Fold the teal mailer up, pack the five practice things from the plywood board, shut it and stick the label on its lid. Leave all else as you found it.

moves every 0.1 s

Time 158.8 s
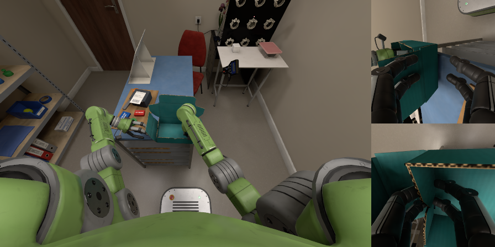C557 R515682344514598510401514500000t518495646i518508645m482504645r482491647e542622270 L446665336580559492441581506049t519534646i518469646m482471645r482531646e435610277 E500557

L522498508499502494500t500503501m500490501
L512499504i500492501m500485502
L504499501m500489501
Lm500492501
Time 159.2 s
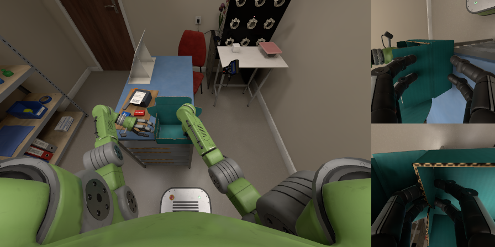C557 R514682344514598510401514500000t518495646i518508645m482504645r482491647e542622270 L451664338583554490446584506057t519536647i518464646m482462647r482536646e436610279 E500557

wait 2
Lm500498500
L502500499m500499500
hold
Lm500501500
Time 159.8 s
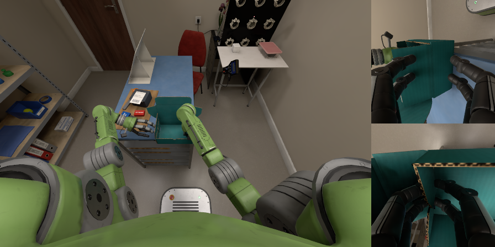C557 R514682344514598510401514500000t518495646i518508645m482504645r482491647e542622270 L452665338583554490446584506057t519537647i518463646m482460647r482536646e436611279 E500557

Rt500512494i501491497m501485492r501517492
Lm500502499
Rt500514493i501489496m501483491r501520490e501502499 L502500501e501505500
Rt500517491i501484494m501479488r501524487 L510503505501501501500m500502500
Rr501525487 L518506510501502503500m500502500
Ri501483493m501478487r501525487 L521507510501502506500
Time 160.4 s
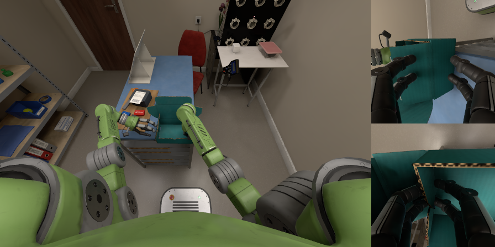C557 R515681344514598510401514500000t517495646i518508645m482504645r482491646e542621270 L455665340582556490445583508057t519537647i518463646m482462646r482537646e438613280 E500557

Ri501483493m501478487r501525487 L520507506501501508500
R502507498498500500500 L517506502501500510500m500501501
R502507498496500500500 L512503500502499511500
R502508498494500500500 L509501500502499512500
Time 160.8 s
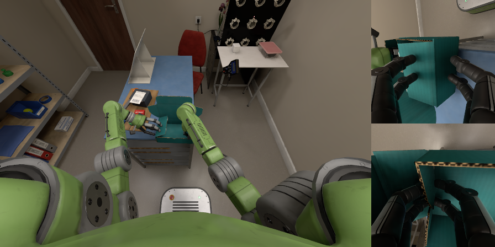C557 R515681345514599508401514500000t517495646i518508645m482504645r482491646e541621271 L460668342575566490435575509057t519537647i518463646m482464646r482537646e443616278 E500557

R501508498494500500500 L508500500501500512500m500499501
L508500501501500512500
R502507498498499500500 L507501501502500513500
L507501500502500514500
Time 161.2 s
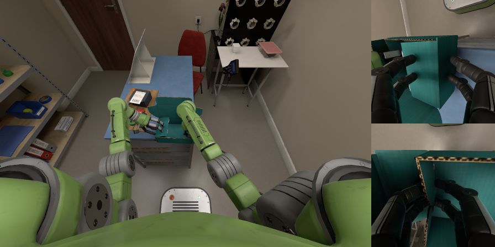C557 R514682345514599503401514499000t517496646i518509645m482504645r482491646e540619274 L463668342562578492423563511057t519537647i518463646m482463647r482537646e447617274 E500557

R502507498499500500500 L507501500502500514500
L506503499501498514500
L505504499501496514500
L505505498502495515500
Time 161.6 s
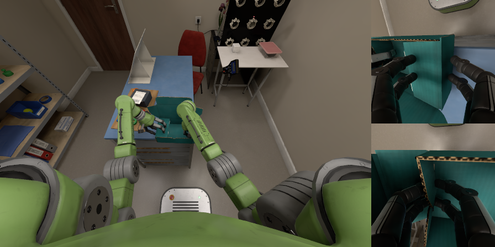C557 R514682345514599503401514499000t517496646i518509646m482504645r482491646e540619274 L464669343546588495412547509058t519537647i518463646m482463647r482537646e451618271 E500557

L505505498502496515500m500501500
L504507498501495513500i500501500
L502508498500495511500t500498499m500502499r500498500
L501509498500495510500t500499499r500499500
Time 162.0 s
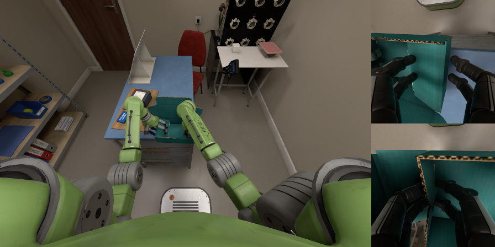C557 R514682345514599503401514499000t517496646i518509646m482504645r482491646e540619274 L465672342530595499405530504057t519536647i518463646m482463647r482536646e454620267 E500557

L501508498500496510500i500501501
L501506499500497507500t500501500m500501500
hold
L500502499i500501500
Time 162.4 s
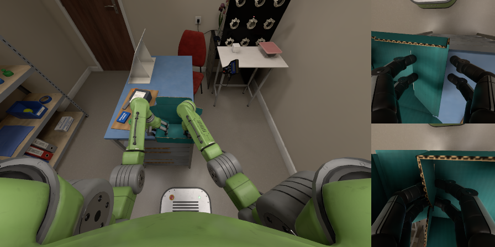C557 R514682345514599503401514499000t517496646i518509646m482504645r482491646e540619274 L465674342521598500402521499056t519536646i518464647m482464646r482536646e456621265 E500557

Lm500500501
Rt501520488i501478490m501474484r501530483 L500502500t500498500r500497500
Rt501529480i501465478m501463471r501541470 L499505501500501501500t500496500i500507499m500506500r500494500
Rt500531476i501461473m501460466r501545465 L498508503500502502500t500494500i500510499m500509499r500491499
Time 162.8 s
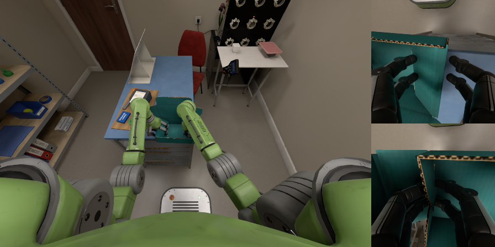C557 R514682345514599503401514499000t518496646i518509645m482504644r482492646e540619274 L464675342520598500402520500052t519533646i518466647m482466646r482532646e456621265 E500557

Ri501460473m501459466r501545465 L497509504500502502500t500494499i500511498m500510498r500492498
Rt500531477i501460473r501545465 L497508505500502502500t500494499i500510498m500509498r500492498
R501505498i501460473 L496506503500501502500t500494499i500509498m500508499r500494499
R501504498 L495503502i500507499m500507500r500495500
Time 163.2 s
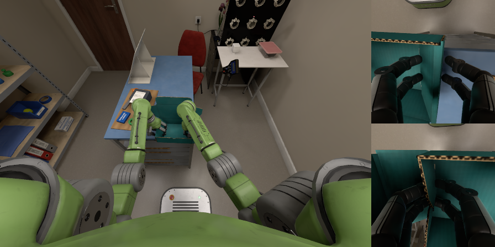C557 R514682345514599503401514499000t517497645i518509645m482504644r482492646e540619274 L463678343517598500402517502035t519526645i518475645m482475645r482523645e455622267 E500557

R501503498 L495501501t500496500i500507499m500506500r500496500
R501501498 L496501501t500495500i500508499m500507499r500495500
R501500498 L497500500500500499500t500495499i500509498m500509498r500493499
R501499498 L497499500500500497500t500494499i500510498m500511498r500492499
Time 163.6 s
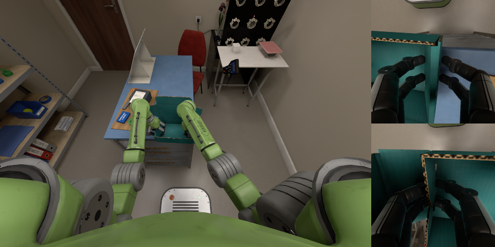C557 R514681344514599502401514499000t517497645i518509645m482504644r482492646e540619273 L461678343518598499402518502024t519520645i518480645m482480645r482518644e455623267 E500557

R501499498 L497498499500500497500t500493499i500511498m500511498r500491498
L497498499500500497500t500493499i500511497m500511497r500490497
L498498499500500497500t500493499i500511497m500512497r500489497
L498498500500500497500t500493498i500511496m500512496r500489496
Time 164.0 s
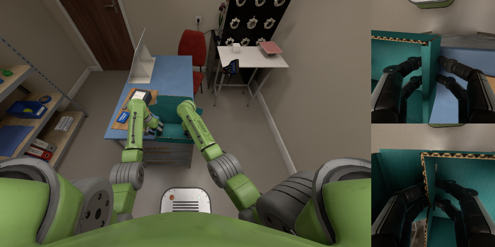C557 R515681344514599502401514499000t517497645i518509645m482504644r482492646e540619273 L460678343523597499403523502008t519513644i518489643m482488644r482512643e454622267 E500557

L499498500t500492498i500512496m500512496r500488496
L500497499t500492497i500512495m500513495r500487495
L501497499t500492497i500513495m500514494r500486495
L501497499t500491496i500515494m500515493r500485494
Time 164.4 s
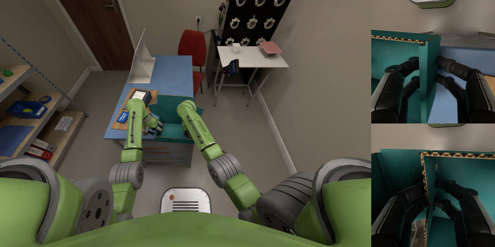C557 R515681344514599502401514499000t517497645i518509645m482504644r482492646e540619273 L460677343524597499403524502005t519511644i518490644m482489644r482510644e454622267 E500557

L500497499t500490496i500516493m500516492r500484493
L500497499i500517492m500518492r500483492
Lt500489495i500518491m500519491r500482491
Lt500488495i500520490m500520490r500481491
Lt500487494i500521489m500521489r500480490
Li500522488m500522488r500479489
Lt500486493i500523487m500523487r500478488
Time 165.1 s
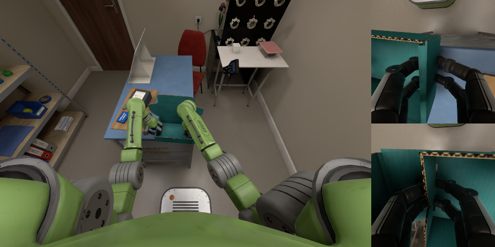C557 R515681344514599502401514499000t518497645i518509645m482504644r482492646e540619273 L460676343523597499403523502004t519511644i518490644m482489644r482510644e454622267 E500557

L501502499501500504500t500485492i500524486m500524486r500477487
L502506499501500509500t500484492i500525486m500525486r500476487
L503507499501500511500i500526485m500526485r500475486
L503505499500500510500t500483491i500526485m500527485r500474485
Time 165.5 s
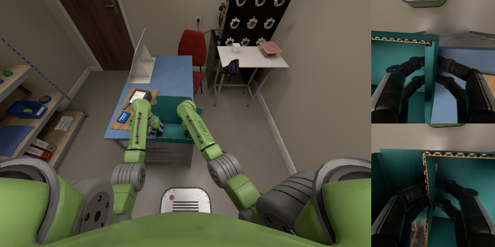C557 R515681344514599502401514499000t518497645i518509645m482504644r482492646e540619273 L460679344512599500401512502003t519511644i518492643m482491644r482510644e456623267 E500557

L502504499500500509500t500482490i500526484m500527484r500472483
L502505499500500510500t500480489i500526484r500471482
R500500499 L502506499501500510500i500527483m500528483r500470481
L502506499500500509500t500479488i500527484r500469481
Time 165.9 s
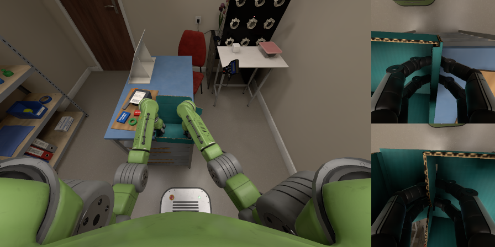C557 R515681344514599502401514499000t518497645i518509645m482504644r482492646e540619274 L460679344498600501400498502003t519511644i518493642m482491643r482510644e457623267 E500557

Rt500530478i501459472m501460467r501545464 L501506499500500506500t500478487i500528483m500529482r500468479
Lt500477486i500528483r500467478
Lt500476486i500529482m500530482r500466477
Lt500475485i500530482m500531481r500465476
Lt500475484i500531481m500532480r500464475
Lt500474484i500531480m500532479r500463474
hold
L500507499
L500508499t500480488i500525486m500526485r500470481
Lt500493496i500509496m500510496r500489495
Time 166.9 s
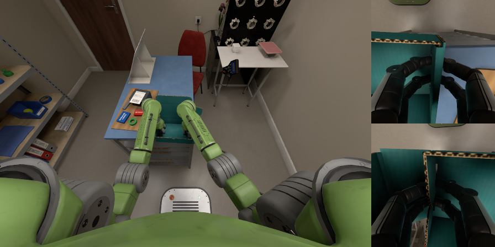C557 R514681344514599502401514499000t518497645i518509645m482504644r482492646e540619274 L460679345494600501400494503003t519511644i518493642m482492642r482510644e458624268 E500557

Lt500499500i500501500m500501500r500499500
Lt500499500r500499500
Lt500505502i500492504m500493504r500503502
Lt499500500i500499502m500500502r500497500
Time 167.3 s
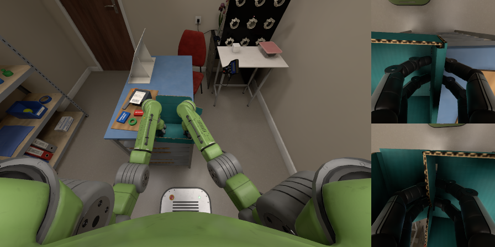C557 R515681344514599502401514499000t518497645i518509645m482504644r482492646e540619274 L460681344494600501400494503010t519515645i518489644m482488645r482513645e458624267 E500557

Lt500496499i500506499m500507498r500491497
Lt500501501i500496502m500496501r500503501
Li500493503m500494502r500506502
L501499498t500504502i500491503m500492503r500507502
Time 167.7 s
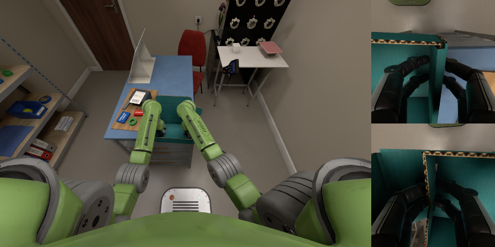C557 R515681344514599502401514499000t518497645i518509645m482504644r482492646e540619273 L460681344495600501400495502015t519515646i518485646m482484646r482515646e458624266 E500557

L500499497t500502501i500494502m500495502r500503501
hold
Lr500499500
Li500499500m500501500
hold
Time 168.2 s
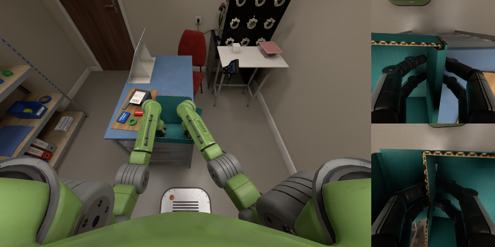C557 R515681344514599502401514499000t518497645i518509645m482504644r482492646e540619273 L460681343495600501400495502020t519517647i518481647m482481648r482517647e458624266 E500557

L499500498500500497500t500497499i500505498m500505498r500497499
L498498496502501491500t500491497i500514495m500514495r500488496
L497496495503502486500t500484493i500525489m500525489r500477490
L496495495504502484500t500476487i500536479m500536479r500466479
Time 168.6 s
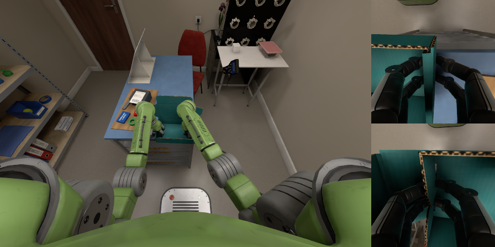C557 R515681344514599502401514499000t518497645i518509645m482504644r482492646e540619273 L460680342508600503400508504004t519510644i518489644m482490644r482510645e457625263 E500557

L496495495504502484500t500473482i500538473m500538473r500461471
L497495495504502485500t500475484i500538473m500537474r500462472
L497494495504502485500i500539473
L497495495504502484500t500478487i500540472m500538473r500463474
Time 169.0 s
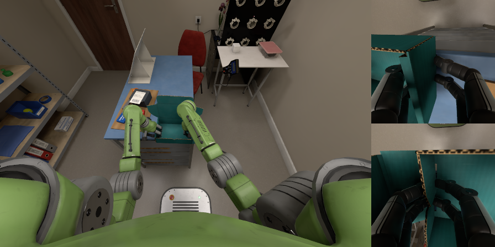C557 R515681344514599502401514499000t518497645i518509645m482504644r482492646e540619273 L459679340529595508404529507002t519506642i518488645m482489645r482509644e454625260 E500557

L498495496503502487500i500541471m500539472
L499496497502502493500t500480488i500542469m500540470r500463473
L500498498i500541470m500540469r500463474
L501502498
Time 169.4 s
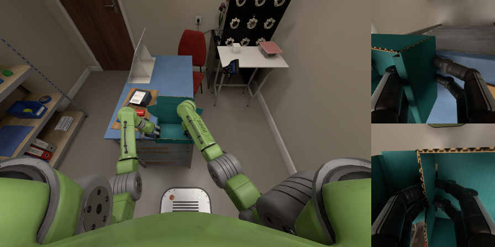C557 R514681344514599502401514499000t518497645i518509645m482504644r482492646e541619273 L459678340536593510407535507003t519506642i518487646m482489646r482510644e453625258 E500557

L501503499
L501502499
Lt500481489i500542468
hold
hold
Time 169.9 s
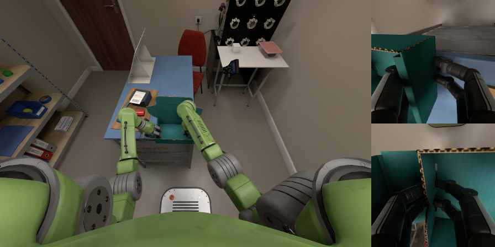C557 R515681344514599503401514499000t518497645i518509645m482504644r482492646e540619273 L459679340536593510407536507002t519506642i518487646m482489646r482510644e453626258 E500557

Rt500516491i501477489m501477487r501526486
Rt500499500i500499500m500499500r500501500
Ri500501500m500501500r500499500
Rt500499500i500502500m500501500r500499500
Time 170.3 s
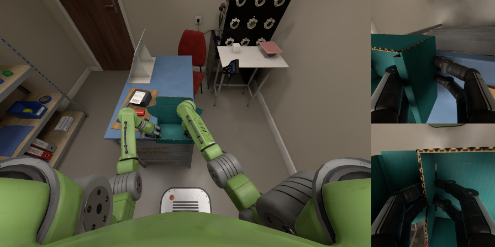C557 R514681344514599503401514499000t518494646i518510646m482506645r482490646e540619273 L459679340536593510407536507003t519506642i518487646m482489646r482509644e453626258 E500557

Rt500500499i500502500m500501500r500499500
Rt500499499i500502500m500502500r500498500 Lt500482490m500540468
Rt500490499i500509500m500510500r500491500
Rt501488500i500510500m500512501r500488500 Li500543467
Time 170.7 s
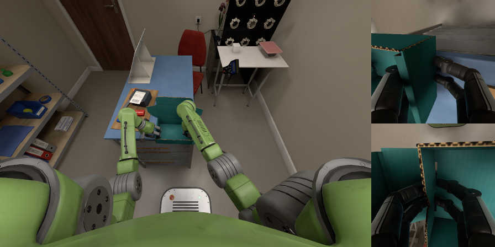C557 R514681344514599502401514499009t518489645i518514645m482511645r482488645e540619273 L459679340536593510407536508003t519506642i518488646m482489646r482509644e453626258 E500557

R501500499t501489501i500508501m500511501r500487501
Rt501492502i500507502m500505502r500489502
R501490499501500502500t500500501i500499501m500500501r500500501
R501470499502500504500t500503501i500498501
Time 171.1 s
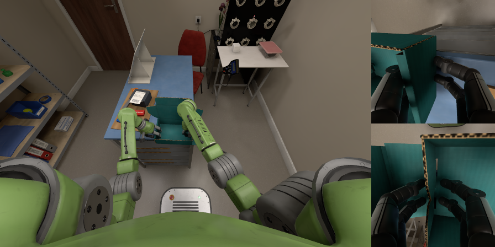C557 R515678344512599503401513499021t519482646i518519646m482517646r482480646e541619273 L459680340536593510407536509003t519507643i518488645m482489646r482509643e453626258 E500557

R499455499503500507500i500496500 Lt500481490m500541467
R496453500503500508500i500497500r500504500
R489460503503500509500t500509496i500486495m500487495r500513495 Li500540468m500539469r500464475
R479471507504500511500t500518492i500474488m500474488r500525489 L500499499t500478488i500539469m500538471
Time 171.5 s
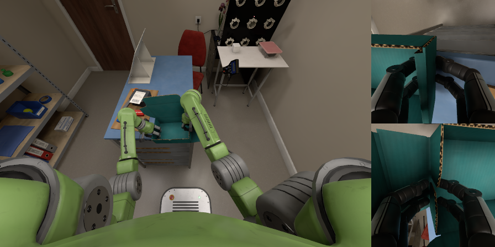C557 R511661345501600508400501499004t519490645i518510644m482510644r482489644e542613271 L459679340537592510407536509003t519509644i518490644m482491644r482509643e453626259 E500557

R468482511505499513500t500498501i500501501m500501501r500500501
R459490514505499514500i500509504m500510505r500494504
R453495515506499515500m500511504r500495503 Lt499477487i500538471m500535473r500462474
R452497515507499515500m500506502r500500501
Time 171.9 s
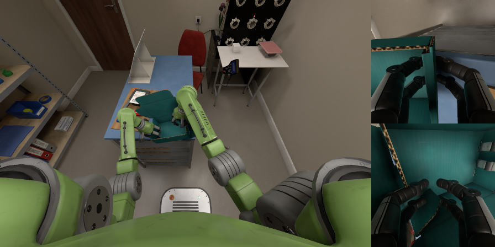C557 R494657351482597515402482498013t519485647i518514647m482516647r482479648e540612274 L458679340537592510407537508002t519509644i518490644m482493643r482512644e453626258 E500557

R453497514507499515500i500502500m500504501r500505499 Lm500533475
R456498513506499514500m500500499r500504499 Lt500476486r500460472
R460501511505500513500m500498499r500505499
R464506508505500510500m500497499r500505499 Lt500477486m500531477r500459472
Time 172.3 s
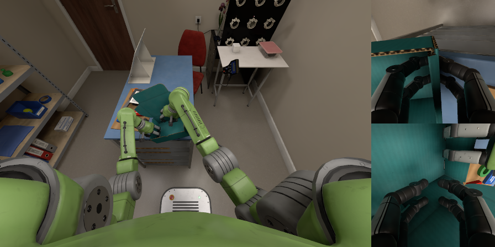C557 R475658356465591521406465496015t519485647i518515647m482517647r482484647e536614277 L459679340538592510407537508002t519509645i518491643m482494643r482513645e453626258 E500557

R469510505504499507500r500504499
R472513502503499505500r500503499
R480510502502500504500
R491505501
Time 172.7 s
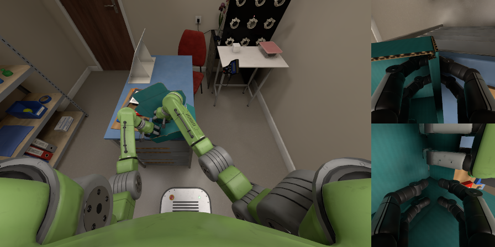C557 R465662357460588524409460495015t519485647i518515647m482515647r482486646e533616278 L459679340538592509407537507002t519509644i518490643m482495642r482514646e453626259 E500557

R499501500 Li500538473m500530478r500458470
hold
Rr500499500
Li500537474m500529479r500457469
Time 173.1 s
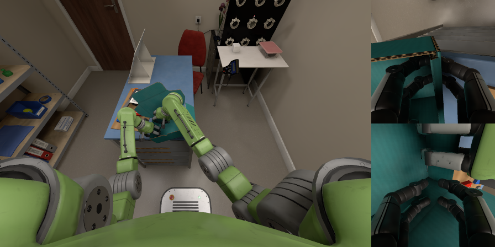C557 R465662357459588524409459495015t519485647i518515647m482515647r482487646e532617278 L459679340538592509407537507002t519509644i518491643m482495642r482514646e453626259 E500557

R502499499
R509496494500499500500r500499501 Lr500456468
R517493487499499500500r500499501 Lr500456466
R526493486497498500500 L502499498501502503500
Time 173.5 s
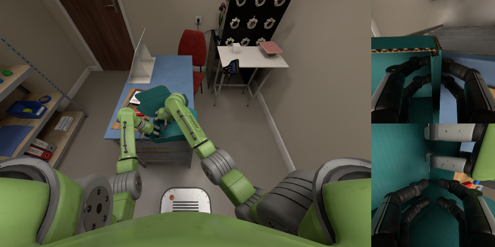C557 R469660354459588523409459494015t519485647i518515647m482515647r482486646e535617275 L459679339538592509407537509002t519509645i518491643m482492643r482511645e453626258 E500557

R532495487496498500500r500499501 L503499498501501506500m500533477r500459468
R535502487495497500500r500499500 L504499500500501510500
R534509486494497500500 L505500500500501512500
R528516489493497500500 L505499500500501514500
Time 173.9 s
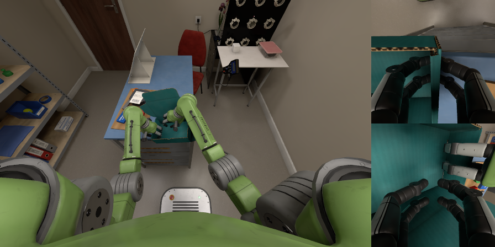C557 R481662349458589516409458494015t519485647i518515647m482515647r482485647e541618272 L460680340524597508403523510002t519509645i518491643m482492643r482511644e454626258 E500557

R520520494494497499500 L504500499500501515500
R511522497495497499500 L504500500499501515500t500476485i500536475r500460469
R504523499495497500500 L504501500499501514500
R501523499 L504501500500500513500
